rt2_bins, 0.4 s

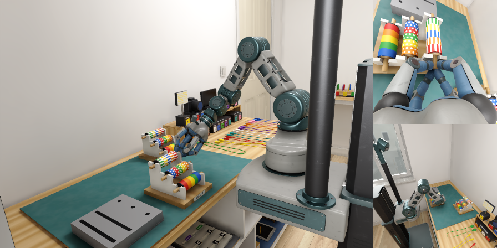R 484 39 903, 32 69 -65, 82 -54 -17, 3, tips 0 -15 157, 17 0 157, 0 7 153, -10 0 153. Base. Camera -181 799 1294, 61 -75 -26, -78 -62 -7

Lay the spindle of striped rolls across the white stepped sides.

0 128 128 128 127 128 128 239 128 105 140 162 127 150 128 153 145 102 128 145 128 128 128
